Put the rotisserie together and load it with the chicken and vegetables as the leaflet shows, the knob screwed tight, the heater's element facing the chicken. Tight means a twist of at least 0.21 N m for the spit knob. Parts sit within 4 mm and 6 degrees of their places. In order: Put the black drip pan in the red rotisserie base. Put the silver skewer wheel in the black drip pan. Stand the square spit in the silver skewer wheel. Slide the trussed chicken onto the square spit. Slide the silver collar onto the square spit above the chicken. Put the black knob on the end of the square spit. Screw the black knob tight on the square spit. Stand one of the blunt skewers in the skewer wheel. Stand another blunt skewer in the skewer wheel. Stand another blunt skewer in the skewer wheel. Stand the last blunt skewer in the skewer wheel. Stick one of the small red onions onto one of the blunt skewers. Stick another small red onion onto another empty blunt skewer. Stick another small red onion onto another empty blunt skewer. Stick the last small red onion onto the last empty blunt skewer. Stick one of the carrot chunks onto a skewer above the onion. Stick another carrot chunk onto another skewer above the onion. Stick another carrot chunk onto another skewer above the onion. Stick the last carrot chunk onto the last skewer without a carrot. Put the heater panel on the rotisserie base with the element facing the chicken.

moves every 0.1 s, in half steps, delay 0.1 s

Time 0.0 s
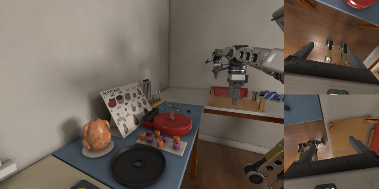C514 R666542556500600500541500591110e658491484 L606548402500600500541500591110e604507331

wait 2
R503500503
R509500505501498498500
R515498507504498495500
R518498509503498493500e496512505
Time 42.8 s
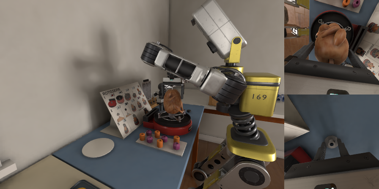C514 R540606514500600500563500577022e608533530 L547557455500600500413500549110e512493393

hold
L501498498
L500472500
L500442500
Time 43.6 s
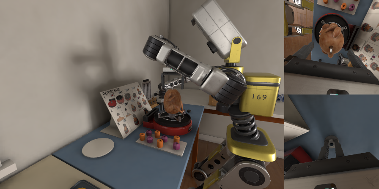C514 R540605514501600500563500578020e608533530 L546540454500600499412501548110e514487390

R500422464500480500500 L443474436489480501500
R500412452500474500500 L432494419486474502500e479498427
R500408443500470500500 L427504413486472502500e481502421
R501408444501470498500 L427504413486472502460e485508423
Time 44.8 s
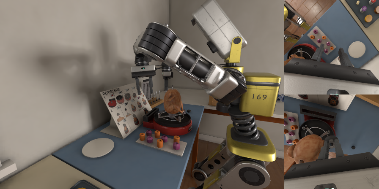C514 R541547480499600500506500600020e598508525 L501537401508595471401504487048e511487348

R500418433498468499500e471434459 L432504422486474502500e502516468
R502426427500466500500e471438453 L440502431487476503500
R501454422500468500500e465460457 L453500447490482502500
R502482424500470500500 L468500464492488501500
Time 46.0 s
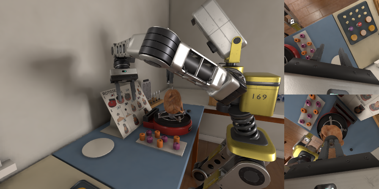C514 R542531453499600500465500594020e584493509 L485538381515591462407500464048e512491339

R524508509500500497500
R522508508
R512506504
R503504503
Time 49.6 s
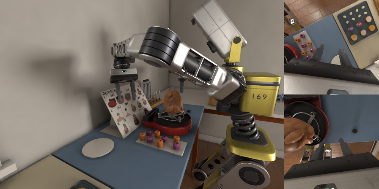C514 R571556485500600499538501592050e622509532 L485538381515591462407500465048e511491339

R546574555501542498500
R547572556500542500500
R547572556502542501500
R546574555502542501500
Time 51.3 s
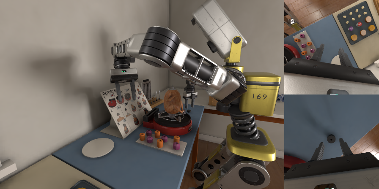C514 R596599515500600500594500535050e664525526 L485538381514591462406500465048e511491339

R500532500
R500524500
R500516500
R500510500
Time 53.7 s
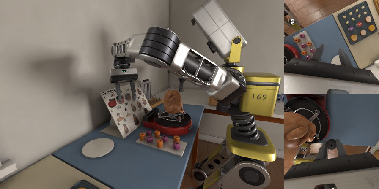C514 R567551481500600501516499599029e617506531 L485538381514591462406500465048e511491339

R451426443497450500500
R448432437498448499500e424456451
R443442434500448500500
R443464434500450503500
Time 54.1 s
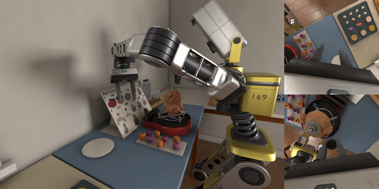C514 R556535468501600500477500597029e600497522 L485538381514591462406500465048e511491339

R448488437499454502500
R459506452500464500500
R472514467499476502500
R487512484499488502500
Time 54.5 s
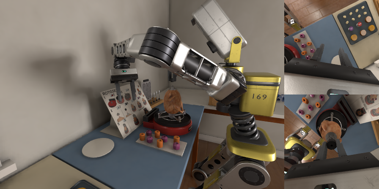C514 R545530454501600500446500584029e585494511 L485538381514591462406500465048e511491339

R495504496
hold
hold
R508502506
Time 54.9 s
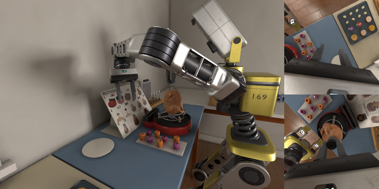C514 R543532452500600500441500581029e583495509 L485538381514591462406500465048e511491339

R514504511500500503500
R517506511
R515506510500502503500
R511506506
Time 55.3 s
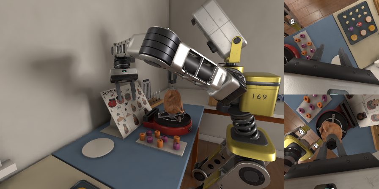C514 R546533454498600500442499581029e585496512 L485538381514591462407500465048e511491339

R503506503
R500506500
R500508500
R500508500
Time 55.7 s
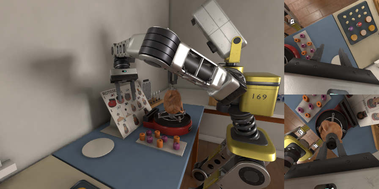C514 R547534455498600500442499582029e586497513 L485538381515591462407500465048e511491339

R500506500e503496500
R500506500
R500504500
hold
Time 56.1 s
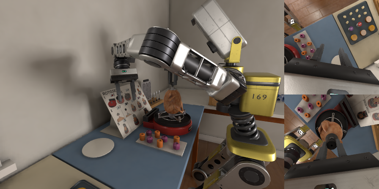C514 R547536455498600500442499582029e586497513 L485538381515591462407500465048e511491339

hold
hold
R500506500
R500510500500502500500
R500506500500512497500
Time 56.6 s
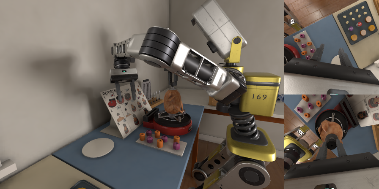C514 R547537455498600500442499582029e586497513 L485538381514591462407500465048e512491339

R500502500500526497500
R502502501500534497500
R502502501500540497500
R500502500500566497500
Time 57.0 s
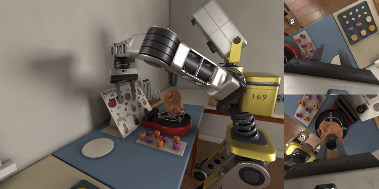C514 R547537455499600500460500592029e587496513 L485538381514591462406500465048e511491339

R500502500501594498500e512472494
R503502500500608500500
R502502501500610500500
R500502500498608499500e513472493
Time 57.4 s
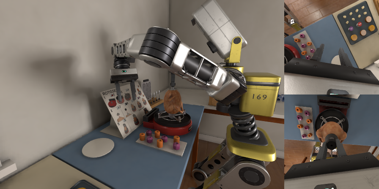C514 R547537455499600501529500596029e589492512 L485538381514591462406500465048e511491339

R500502500498608499500
R500502500500610500500
R500502500500610500500e517468488
R500502500500608500500
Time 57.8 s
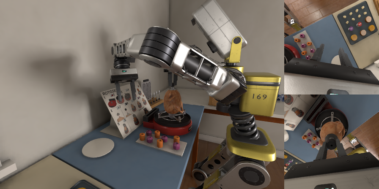C514 R547537455500600500590500543029e592486511 L485538381514591462406500465048e511491339

R500502500500608500500
R500502500500608500500e518468484
R500502500500608500500
R500502500500610500500
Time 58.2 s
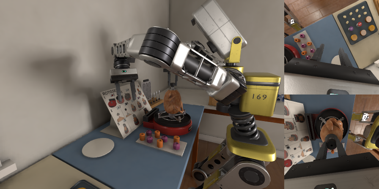C514 R547537455500600500593500463029e596478507 L485538381515591462407500465048e511491339

R500502500500610500500e518466478
R500502500500608500500
R500502500500608500500
R500502500500608500500e519466467
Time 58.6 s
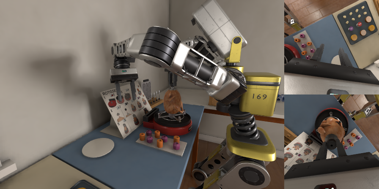C514 R547537455500600500536500407029e599471503 L485538381514591462406500465048e511491339

R500502500500608500500
R500502500500608500500
R500502500500610500500
R500502500500610500500e509484479
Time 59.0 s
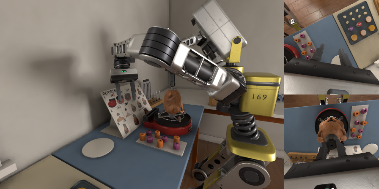C514 R547537455500600500456500410029e603464495 L485538381515591462407500465048e511491339

R500502500500608500500e502494491
R500502500500608500500e498498499
R500502500500604500500e496504505
R500502500500578500500
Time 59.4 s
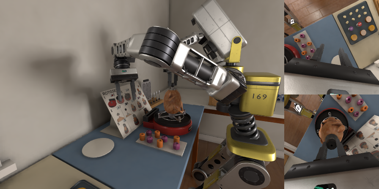C514 R547537455500600500404500472029e605462492 L485538381514591462406500465048e511491339

R500502500500548500500
R500502500501522498500
hold
R500502500500500500500
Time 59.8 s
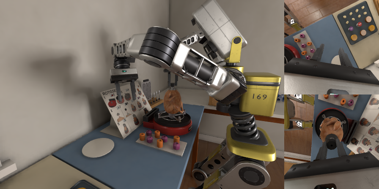C514 R547537455500600500400500504029e605461491 L485538381514591462407500465048e511491339

hold
hold
R500502500500498500515
R500502500500498500514
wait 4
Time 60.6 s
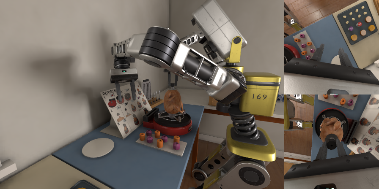C514 R547537455500600500400500504029e605461491 L485538381514591462406500465048e511491339

hold
R500500500
R500500500500496500500
R500500500500478500500
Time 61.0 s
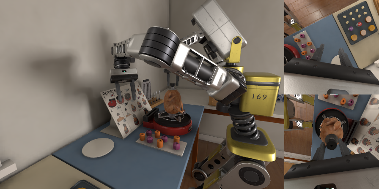C514 R547537455500600500400500504043e605461491 L485538381514591462407500465048e511491339

R500500500500452500500
R500500500500424500500
R500500500500402500500
R500500500501394498500
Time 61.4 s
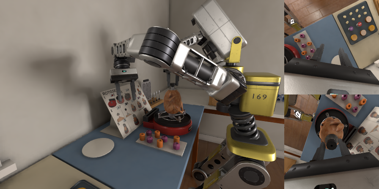C514 R547537455500600500405500469043e604464495 L485538381514591462406500465048e511491339

R500500500501392498500
R500500500500392500500
R500500500498392499500
R500500500498392499500e484532523
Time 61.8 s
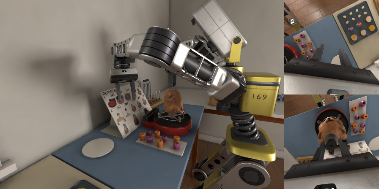C514 R547537455500600500457500410043e599472503 L485538381514591462406500465048e511491339

R500500500500392500500
R500500500500390500500
R500502500500390500500e483530517
R500502500500392500500
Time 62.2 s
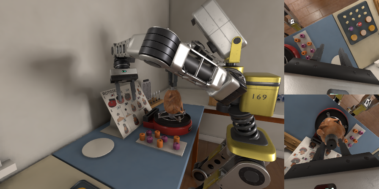C514 R547537455500600500548500412043e594481509 L485538381514591462407500465048e511491339

R500500500500392500500
R500500500498392499500
R500500500498392499500e487528510
R500500500500392500500
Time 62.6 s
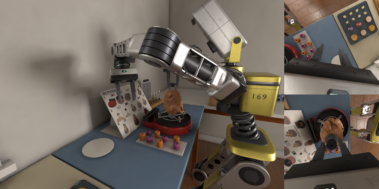C514 R547537455500600500594500465043e592486511 L485538381514591462406500465048e511491339

R500500500500392500500
R500500500501392498500e486524504
R500500500501390498500
R498500499500390500500
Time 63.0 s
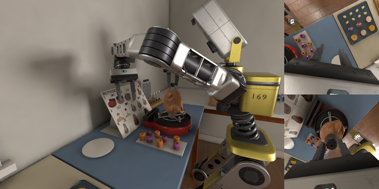C514 R547537455500600500589500545043e589492513 L485538381514591462406500465048e511491339

R500502500500392500500
R500502500500392500500e489522501
R501500498500392500500e498502499
R500498500500392500500e498500499
